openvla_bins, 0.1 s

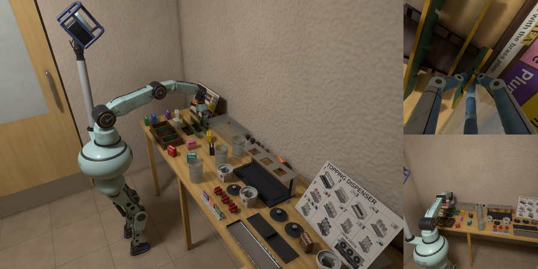R 9 -120 2211, 8 80 60, 87 -35 35, 1, tips 0 -13 146, 6 3 146, -5 3 146. Base. Camera 1130, -5 -85 -53

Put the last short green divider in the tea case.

118 119 118 125 113 120 4 128 128 128 128 128 128 128 128 128 128 128 128
